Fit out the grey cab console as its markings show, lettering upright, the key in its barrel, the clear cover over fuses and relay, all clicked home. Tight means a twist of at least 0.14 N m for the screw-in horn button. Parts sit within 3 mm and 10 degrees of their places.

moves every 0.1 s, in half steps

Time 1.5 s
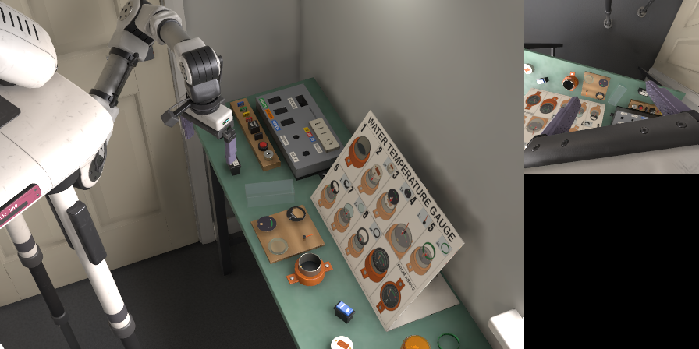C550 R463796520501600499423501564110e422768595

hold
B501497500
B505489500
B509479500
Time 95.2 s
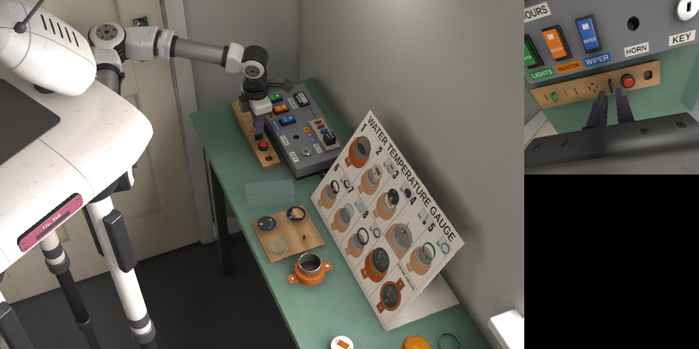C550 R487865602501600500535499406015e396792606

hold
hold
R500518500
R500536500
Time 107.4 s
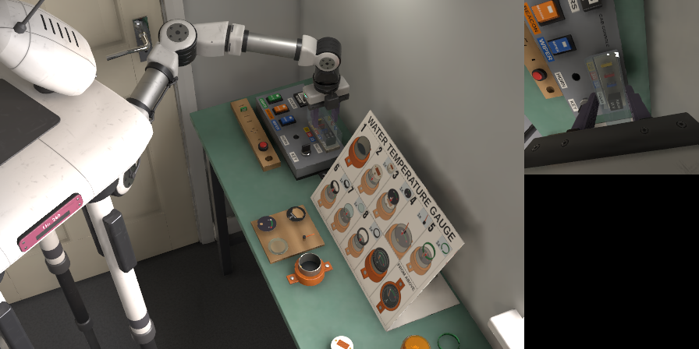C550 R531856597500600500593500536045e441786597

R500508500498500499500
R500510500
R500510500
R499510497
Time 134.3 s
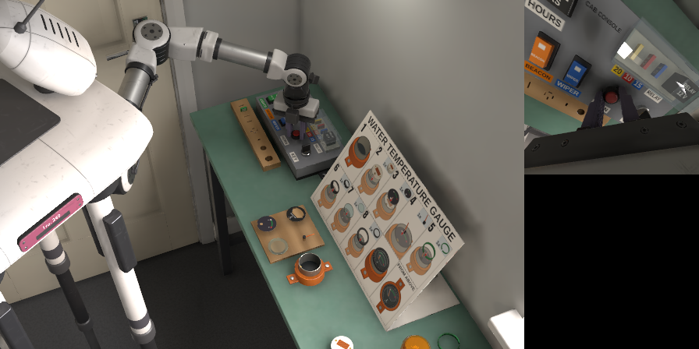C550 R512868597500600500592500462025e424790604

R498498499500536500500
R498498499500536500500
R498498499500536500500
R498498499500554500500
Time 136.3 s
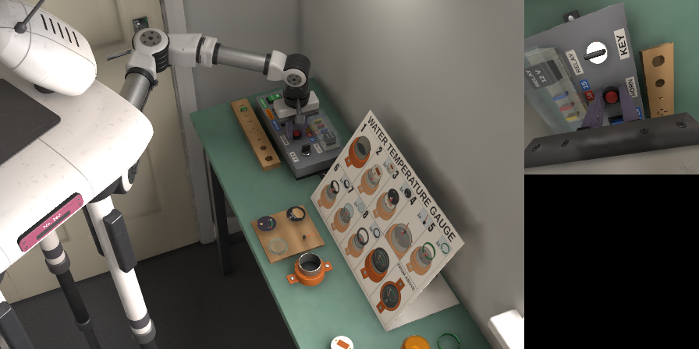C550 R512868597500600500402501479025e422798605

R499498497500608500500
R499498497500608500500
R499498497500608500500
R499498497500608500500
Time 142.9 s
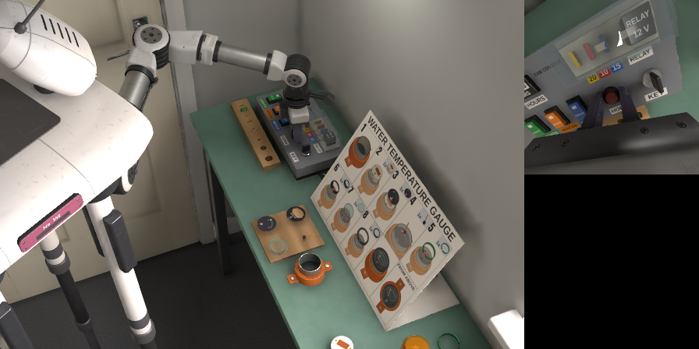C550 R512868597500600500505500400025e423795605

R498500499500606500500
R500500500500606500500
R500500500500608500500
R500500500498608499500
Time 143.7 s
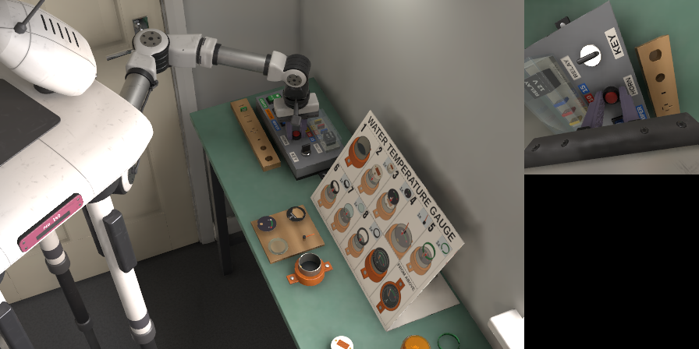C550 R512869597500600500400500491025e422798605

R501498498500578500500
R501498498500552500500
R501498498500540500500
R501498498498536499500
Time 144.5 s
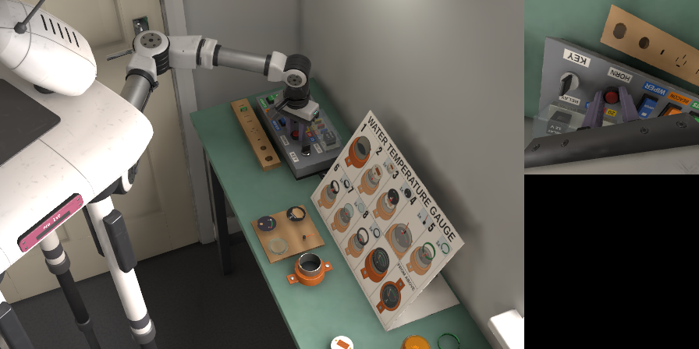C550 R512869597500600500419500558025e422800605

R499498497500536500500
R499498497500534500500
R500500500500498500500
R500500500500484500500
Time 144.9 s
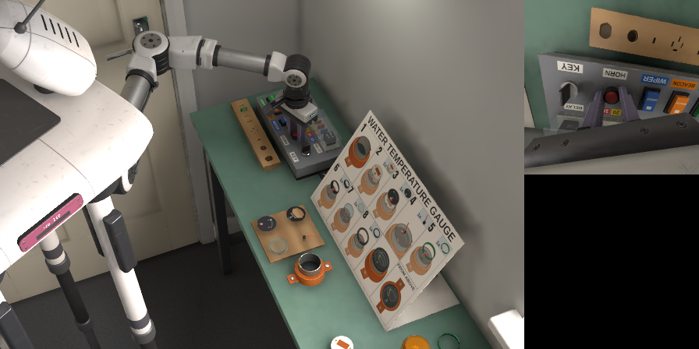C550 R512869597500600500429500571025e422800605

hold
hold
hold
R500500500500514500500
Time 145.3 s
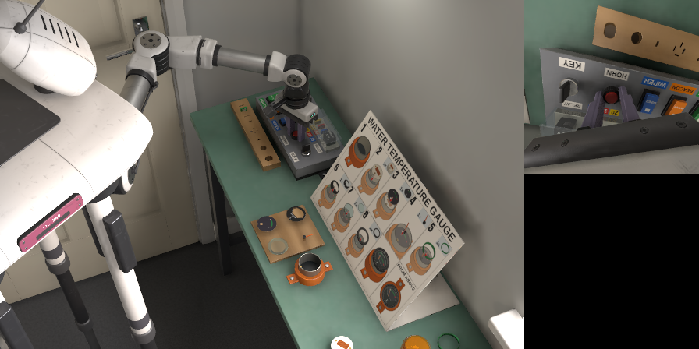C550 R512869597500600500427500568025e422800605

R500500500500526500500
R500500500500522500500
hold
hold
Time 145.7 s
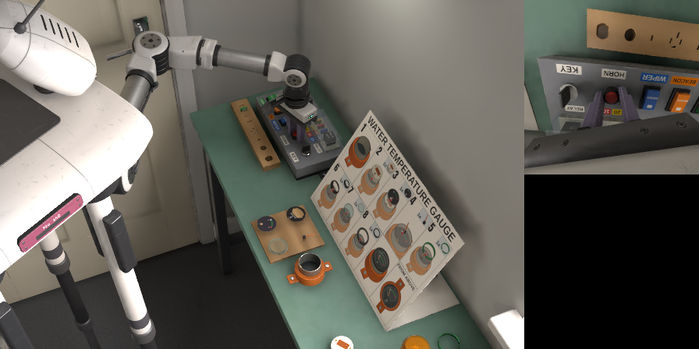C550 R512869597500600500435500576025e422800605

R500500500500502500510
hold
hold
hold
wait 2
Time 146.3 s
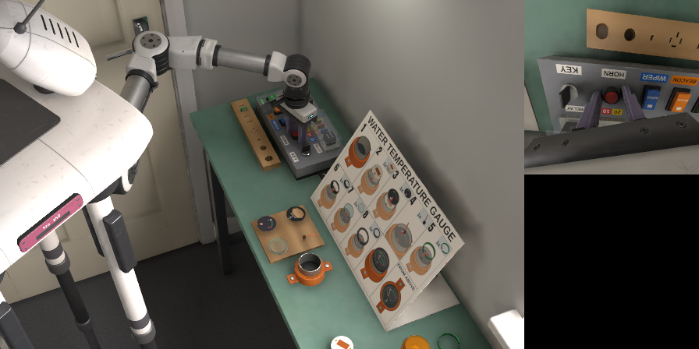C550 R512869597500600500436500577035e422800605

hold
hold
R500476500
R500448500
R498422499
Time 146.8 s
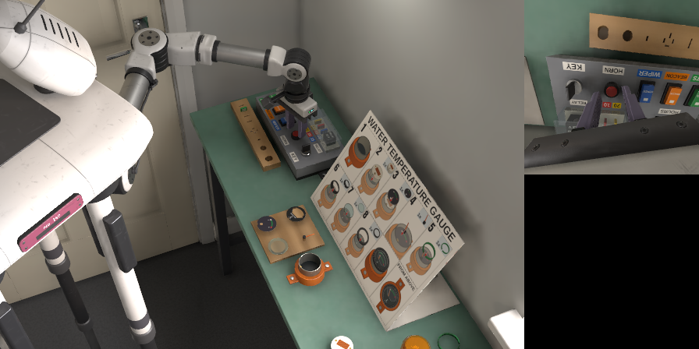C550 R512862597500600500436500577035e422798605

R497408497500500500540
R485404488500500500540
R472410479500500500540
R459428472500500500540
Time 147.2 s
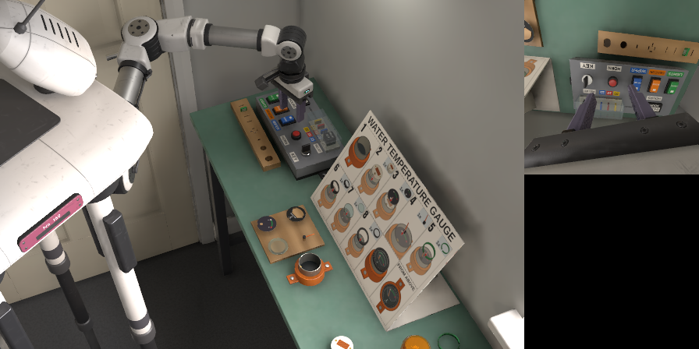C550 R508842594501600501436500577061e419788604

R455450468499500502540
R458470469499500502540
R468480477499500502527
R482490487
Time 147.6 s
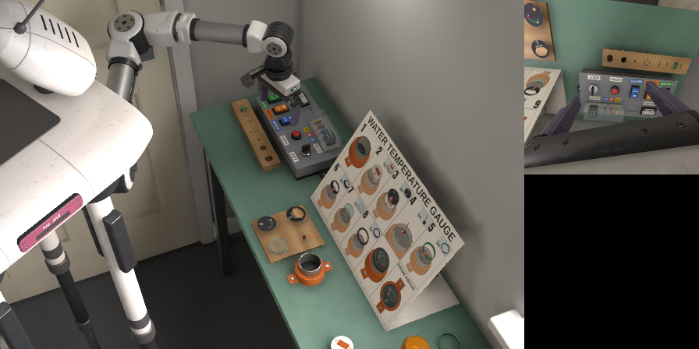C550 R500836588500600500436500577110e412783604

R493498495500500500500
hold
hold
hold
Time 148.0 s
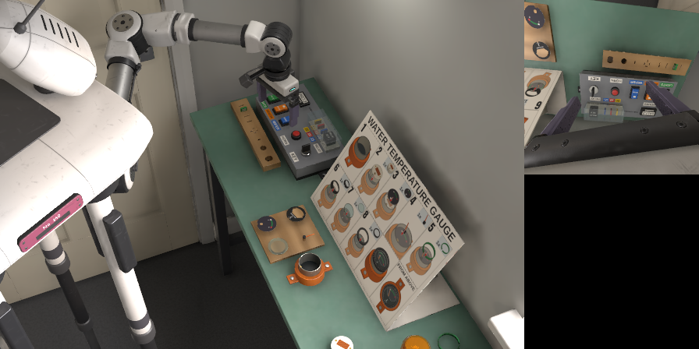C550 R500836588500600500436500577110e411783604

hold
hold
hold
hold
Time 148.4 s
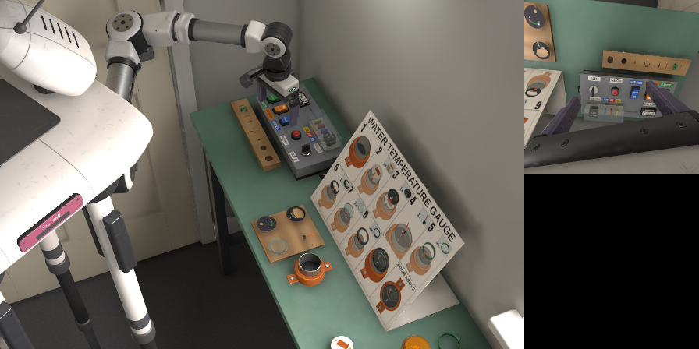C550 R500836588500600500436500577110e411783604

done
